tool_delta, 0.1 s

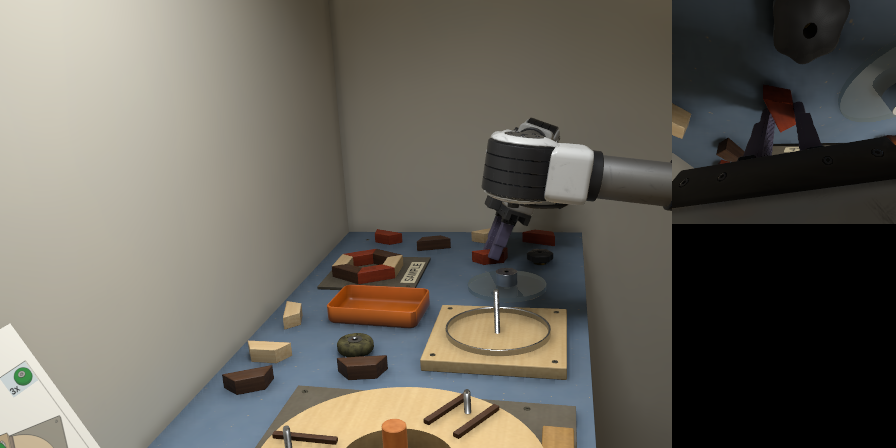R 259 443 1278, -40 92 -2, 6 1 -100, 25. Camera 467, -3 27 96, 100 9 0

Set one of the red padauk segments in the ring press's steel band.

R492500483500500500491
